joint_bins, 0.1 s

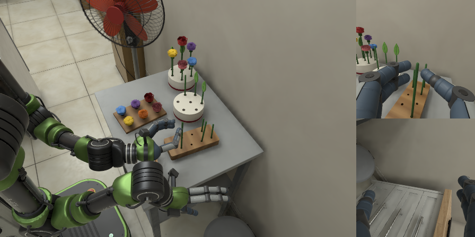R joints 29 -12 138 0 -106 0, 447 -423 891, 76 -42 -49, 43 -24 87, 126, tips 0 -75 146, 12 74 147, -12 74 147. L joints -66 7 103 -63 -42 147, 483 -189 967, 98 18 -3, 18 -98 -3, 15, tips 0 17 146, 12 -16 147, -12 -16 147. Torso joints 523. Base. Camera 213 -594 1606, 36 52 -77, 83 -55 2

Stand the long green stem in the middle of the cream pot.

128 128 128 128 128 128 255 128 128 128 128 128 128 128 128 128 128 128 128 128 128 128 31 128 128 128 128 128 128 128 128 128 128 128 128 128
